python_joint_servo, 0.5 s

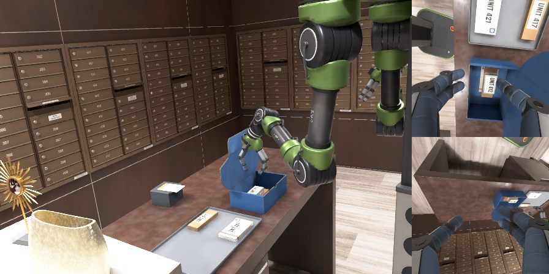R joints 75 16 128 34 -107 -156, 314 -567 413, 45 34 -83, -46 88 11, 59, tips 0 -39 145, 12 38 146, -12 38 146. L joints -29 6 107 -25 -82 -142, 507 37 208, 0 0 -100, 98 21 0, 53, tips 0 35 145, 12 -34 146, -12 -34 146. Torso joints 817. Base. Camera -342 1051 723, 72 -65 -26, -69 -72 -10
right.servo_j([1.303, 0.281, 2.242, 0.597, -1.873, -2.726])
right.gripper.move(0.059)
right.move_thumb(0.000, -0.039, 0.145)
right.move_index(0.012, 0.038, 0.146)
right.move_middle(-0.012, 0.038, 0.146)
left.servo_j([-0.507, 0.108, 1.872, -0.441, -1.431, -2.484])
left.gripper.move(0.053)
left.move_thumb(0.000, 0.035, 0.145)
left.move_index(0.012, -0.034, 0.146)
left.move_middle(-0.012, -0.034, 0.146)
torso.move(0.817)
base.move(0.000, 0.000, 0.000)

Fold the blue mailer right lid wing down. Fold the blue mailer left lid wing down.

right.servo_j([1.318, 0.285, 2.228, 0.609, -1.871, -2.735])
right.gripper.move(0.060)
left.servo_j([-0.520, 0.106, 1.879, -0.452, -1.439, -2.475])
left.move_index(0.012, -0.035, 0.146)
base.move(-0.019, -0.036, 0.052)
